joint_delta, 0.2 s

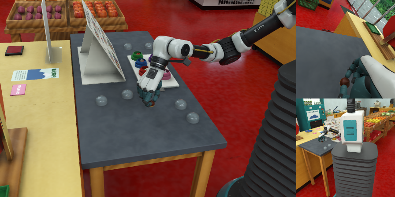R joints 17 39 96 50 -74 -17, 509 -399 858, 0 0 -100, 93 37 0, 9, tips 18 29 107, 18 63 108, 6 43 69, -10 40 61, -21 39 55. Torso joints 341. Base. Camera 1090 280 1463, -54 -65 -55, -79 61 5

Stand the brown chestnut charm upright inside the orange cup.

R497575506578505500491t500504497i501494498m500500498r500500498l501500499
